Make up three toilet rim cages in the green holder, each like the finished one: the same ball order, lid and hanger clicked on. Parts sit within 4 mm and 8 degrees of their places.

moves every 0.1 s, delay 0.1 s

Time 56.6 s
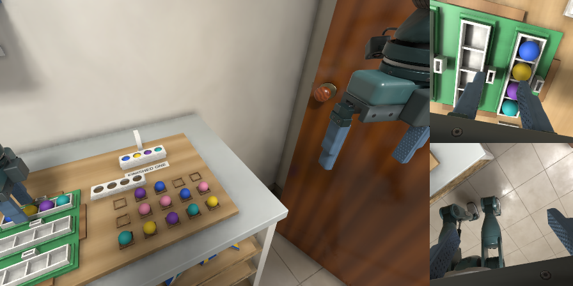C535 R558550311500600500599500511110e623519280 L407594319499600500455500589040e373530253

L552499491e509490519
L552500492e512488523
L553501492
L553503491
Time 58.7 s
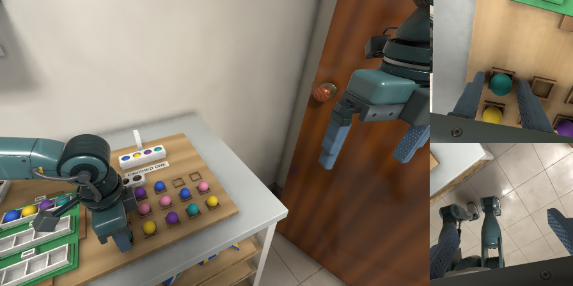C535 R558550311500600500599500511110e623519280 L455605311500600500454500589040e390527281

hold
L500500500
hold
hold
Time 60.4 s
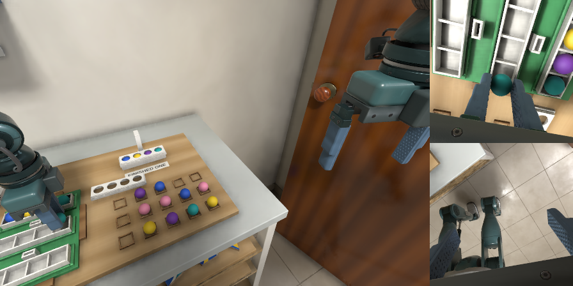C535 R558551311500600500599500511110e623519280 L419598317501600500454500589025e375529257

hold
hold
L500503500
L499507500
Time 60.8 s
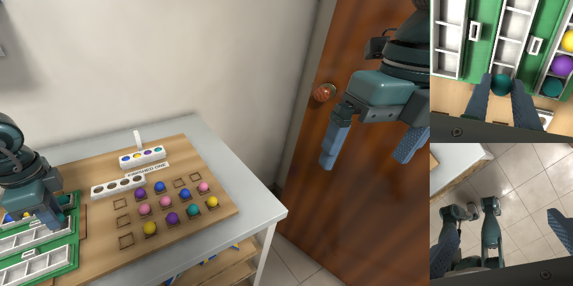C535 R558551311500600500599500511110e623519280 L419598317500600500455500589025e375529258

L499508500
L500506500500500500508
L501503500
L500502500
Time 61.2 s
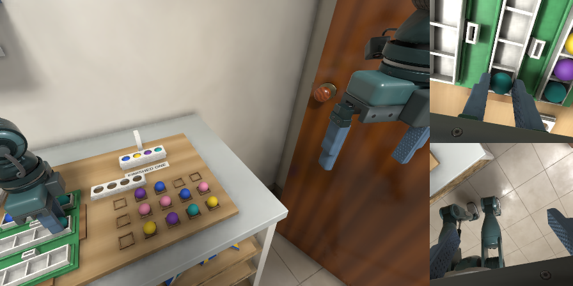C535 R558551311500600500599500511110e623519280 L419601317500600500455500589033e375530258

hold
hold
hold
L502494500
L505489502500500500507
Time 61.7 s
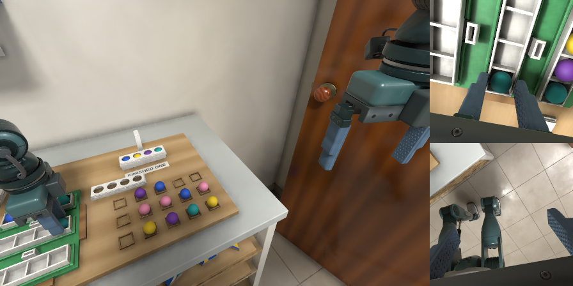C535 R558551311500600500599500511110e623519280 L419601317500600500455500589033e375530258

L514489510
L524492517
L534495523
L539497527e527491539
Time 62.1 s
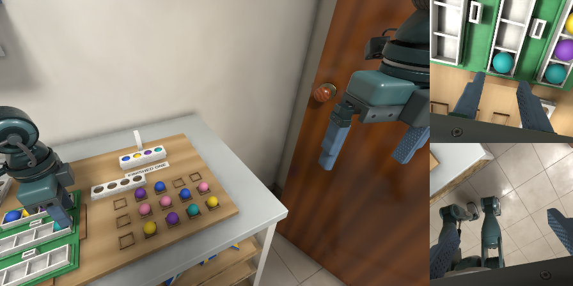C535 R558551311500600500599500511110e623519280 L427597322500600500455500589040e381527268

L542499529e531491539
L542500530e534495538
L539502527e533498533
L534504523
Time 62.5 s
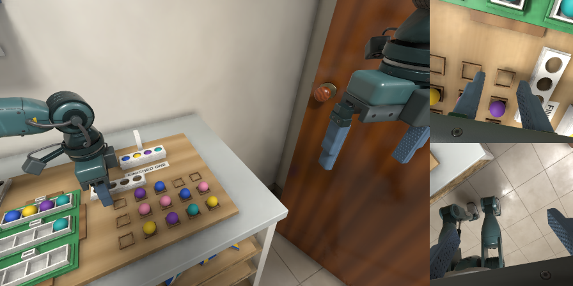C535 R558550311500600500599500511110e623519280 L445596335499600499455500589040e395524285

L525505517
L515505510
L506503505
hold
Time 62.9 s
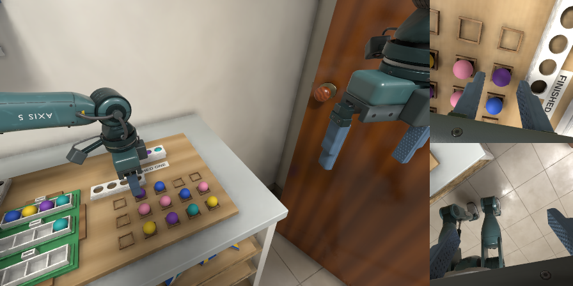C535 R558551311500600500599500511110e623519280 L454599341500600499455500589040e402526291

L500500500
hold
L500501500
L500506500
L500513500
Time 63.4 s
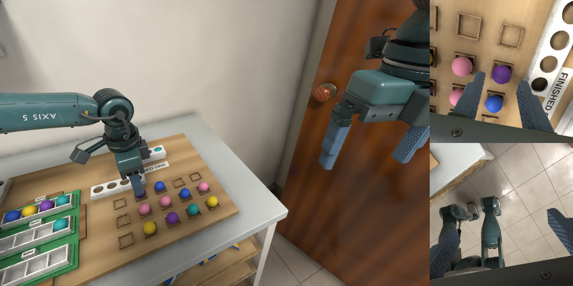C535 R558551311500600500599500511110e623519280 L455599341500600500455500589040e402526291

L500516501
L500514501500500499500
L500509500
hold
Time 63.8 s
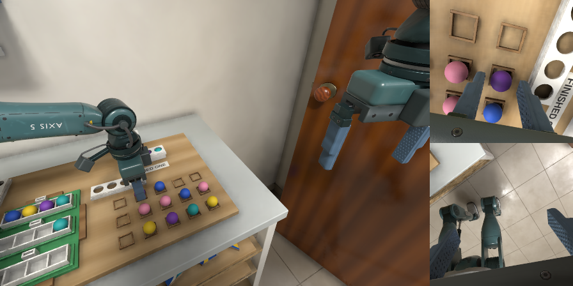C535 R558551311500600500599500511110e623519280 L455606341501600499455501589040e402529291

hold
L500500500500500500483
hold
hold
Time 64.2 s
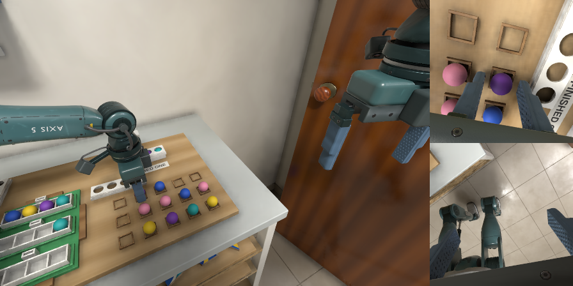C535 R558551311500600500599500511110e623519280 L455606342501600499455501589033e402529292

hold
hold
hold
L499494499
L496488497
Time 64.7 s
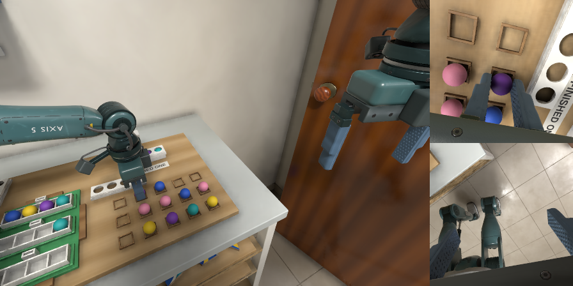C535 R558551311500600500599500511110e623519280 L455606341501600499455501589025e402529291

L487485491
L476485484
L467485479
L462486475
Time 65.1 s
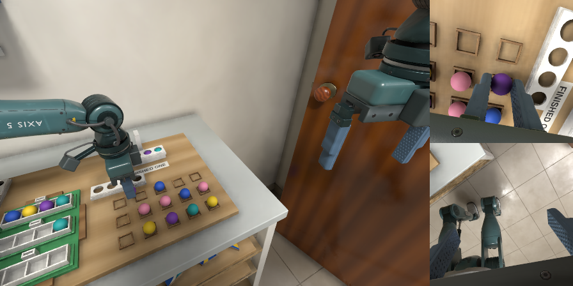C535 R558551311500600500599500511110e623519280 L447599337501600500455501589025e393526283

L459488472
L458490472e471498461
L457493472e473501459
L459496473500500501500e475506458
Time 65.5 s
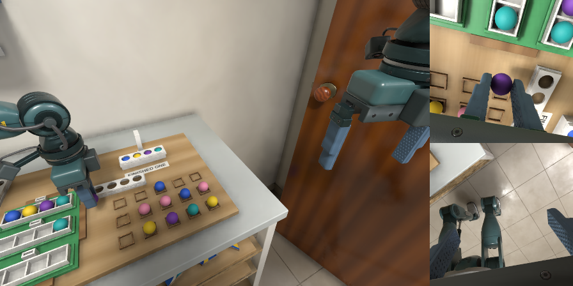C535 R558550311500600500599500511110e623519280 L429594325501600500455500589025e379526265

L462502474e480510462
L467507478e485511467
L478510486
L489511493
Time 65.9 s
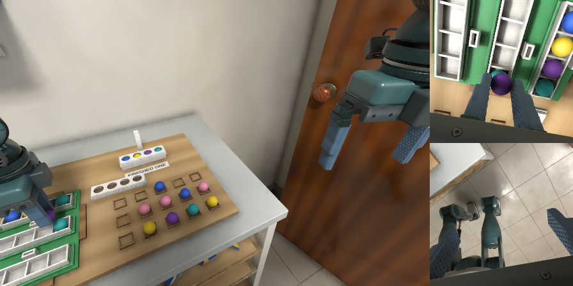C535 R558550311500600500599500511110e623519280 L413595314500600500455500589025e372530251

L496508497
hold
hold
hold
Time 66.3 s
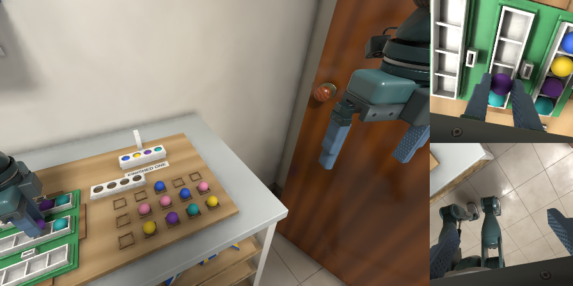C535 R558550311500600500599500511110e623519280 L412598313500600500455500589025e372531250

L500504501
L500507501
L500508500
L500506500500500500508
L500504500
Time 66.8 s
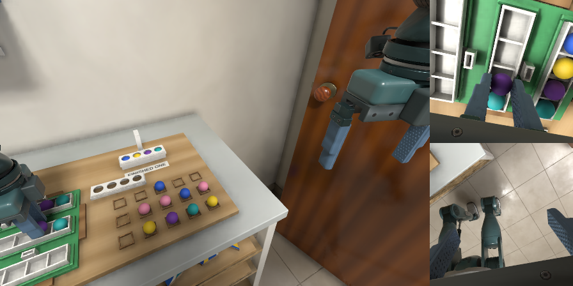C535 R558550311500600500599500511110e623519280 L412600313500600500455500589025e372532251

hold
hold
hold
hold
L501493500
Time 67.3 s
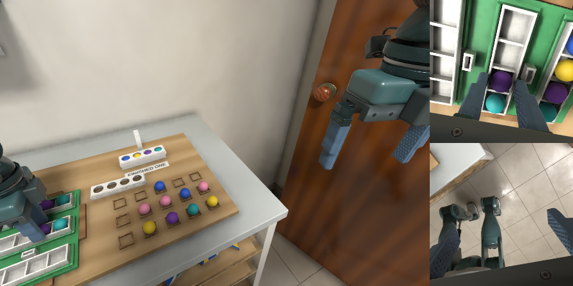C535 R558550311500600500599500511110e623519280 L412601313500600500455500589033e372532251

L505487500500500500507
L517486501
L531488502
L542491503
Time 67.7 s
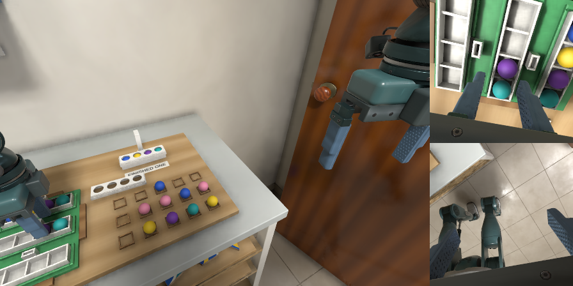C535 R558550311500600500599500511110e623519280 L419595314500600500455500589040e374529255

L549495504e517486533
L552498504e522485537
L553500504e524489537
L552502503500500499500e528492537
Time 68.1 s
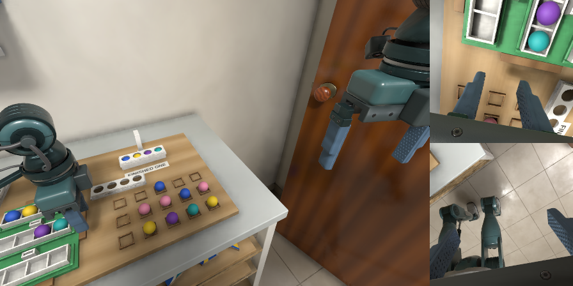C535 R558551311500600500599500511110e623519280 L441595315499600500455500589040e383524271

L551504503e530493535
L548505504e532496533
L542506504e530499528
L530507502e523501520
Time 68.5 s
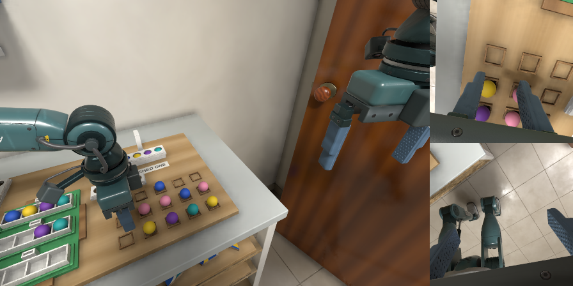C535 R558550311500600500599500511110e623519280 L464597317500600499455500589040e397521285

L518507501
L508504501
hold
hold
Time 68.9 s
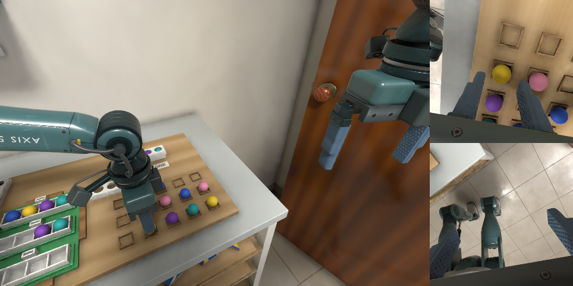C535 R558550311500600500599500511110e623519280 L467599317500600500455500589040e401522289

hold
L499507500
L499514500
L500516500
L500514500
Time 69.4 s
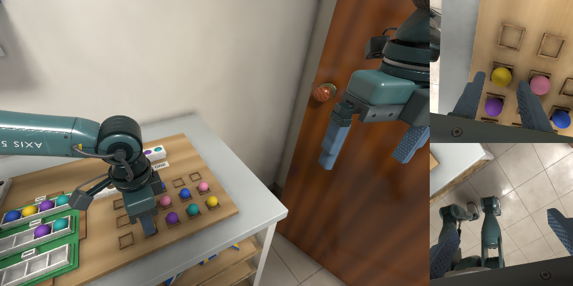C535 R558550311500600500599500511110e623519280 L467602317500600500455500589040e401525289

L500509500
hold
hold
L500499500500500500483
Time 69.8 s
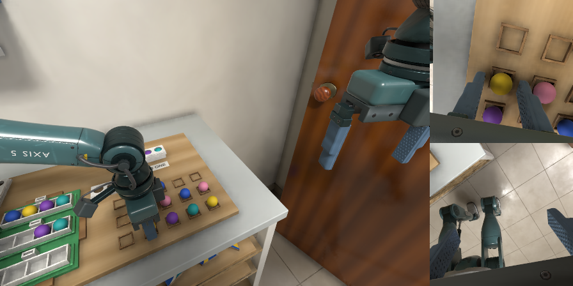C535 R558550311500600500599500511110e623519280 L467605317500600500455500589040e401526290

L500500500
hold
hold
hold
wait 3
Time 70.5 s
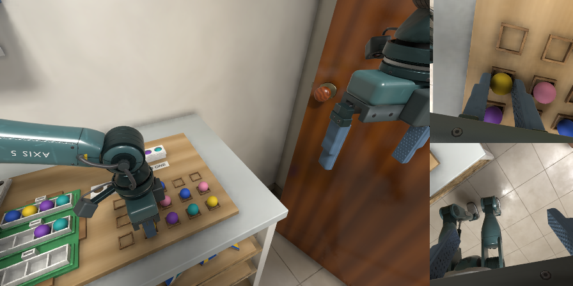C535 R558550311500600500599500511110e623519280 L467606317500600500455500589025e401526290

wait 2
L498494500
L495489499
L485487498
L473487496
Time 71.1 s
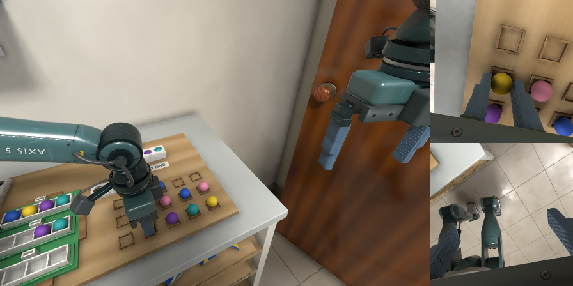C535 R558550311500600500599500511110e623519280 L465602317500600500455500589025e398524287

L461488495
L454490495e468498466
L451491494e470498463
L450492494
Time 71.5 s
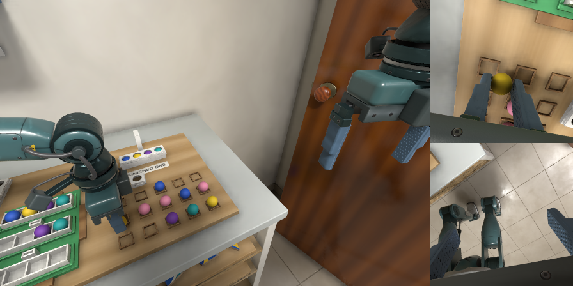C535 R558551311500600500599500511110e623519280 L448598315501600500455500589025e385524273

L450494494
L450495494
L449496494
L450498494
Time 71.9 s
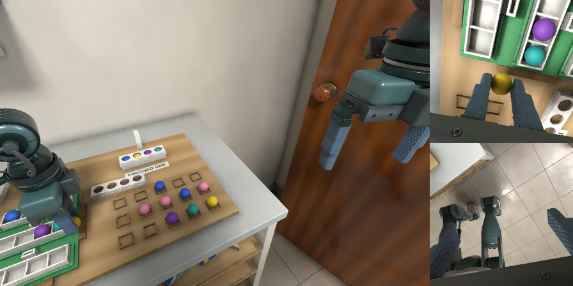C535 R558550311500600500599500511110e623519280 L423595312501600500455500589025e374528255

L455502494
L461505495
L473507497
L485508498
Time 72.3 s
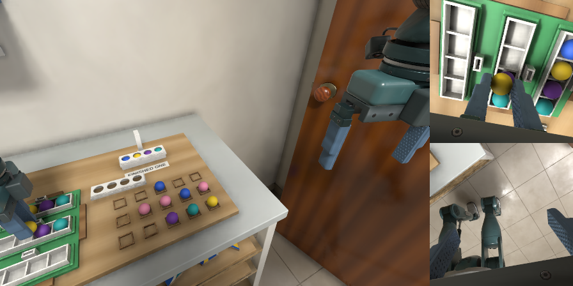C535 R558550311500600500599500511110e623519280 L407596310501600500455501589025e370533244

L493506500
hold
L501500500500500501500
hold
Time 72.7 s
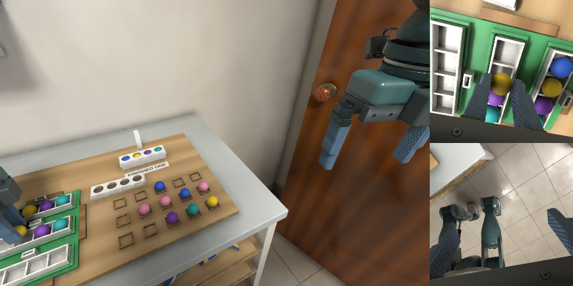C535 R558550311500600500599500511110e623519280 L404598310500600500455500589025e370534243

hold
L500504500
L500507500e500498500
L500508500
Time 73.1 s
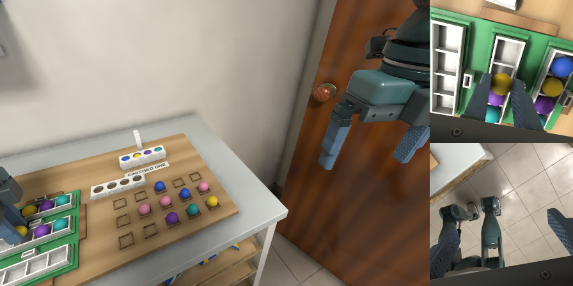C535 R558550311500600500599500511110e623519280 L405599309500600500455500589025e370534243

L500506500500500500508
hold
L500501500
L500501500
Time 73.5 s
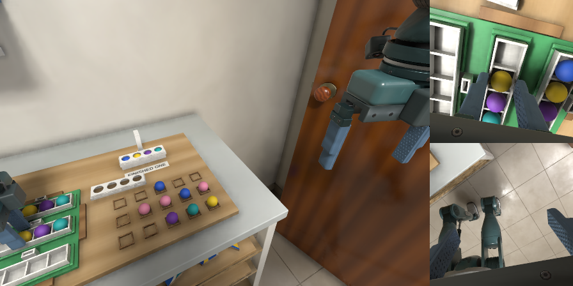C535 R558550311500600500599500511110e623519280 L405601309500600500455500589033e370534244

hold
hold
hold
L502494501
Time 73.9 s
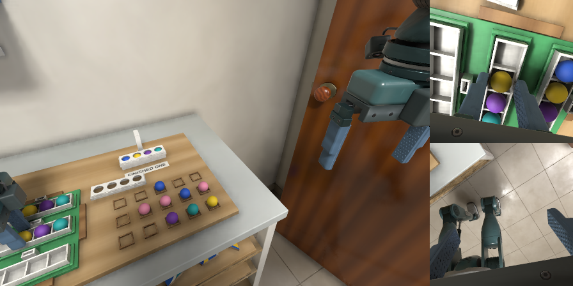C535 R558550311500600500599500511110e623519280 L405601309500600500455500589033e370534244

L506489503500500500507
L516488510
L528490518
L539493524
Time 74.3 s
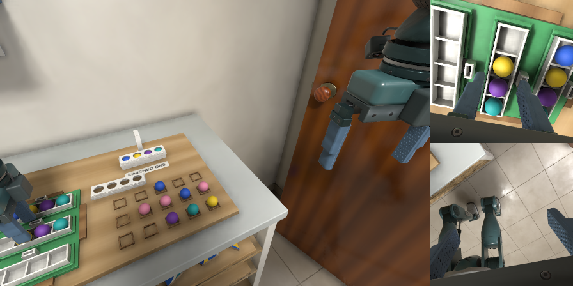C535 R558550311500600500599500511110e623519280 L411597314500600500455500589040e372531251

L545496528e521485546
L547497529e526485547
L548498529e529488545
L547499529e532492543
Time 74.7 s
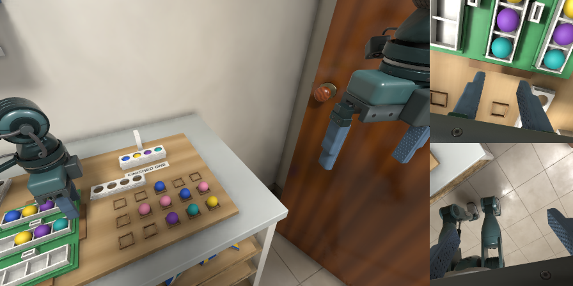C535 R558551311500600500599500511110e623519280 L432595326499600499455500589040e383525271

L547500530e535494540
L547501529500500499500
L546502529
L544503527
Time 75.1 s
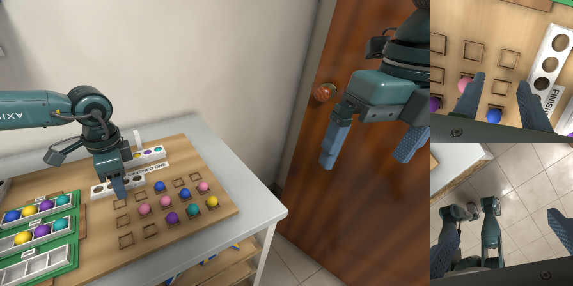C535 R558550311500600500599500511110e623519280 L455596341500600499455501589040e400524288

L539505524
L528506517
L517507511
L507504505
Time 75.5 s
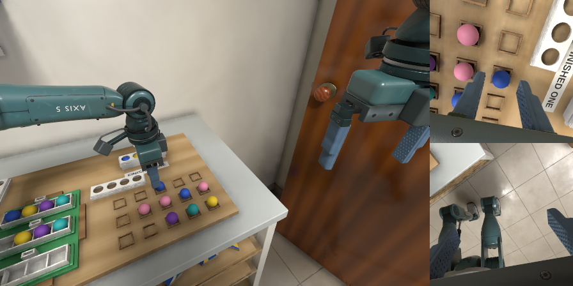C535 R558550311500600500599500511110e623519280 L466598347500600499455501589040e412526297

L502501502
hold
hold
L500507500
L500513500
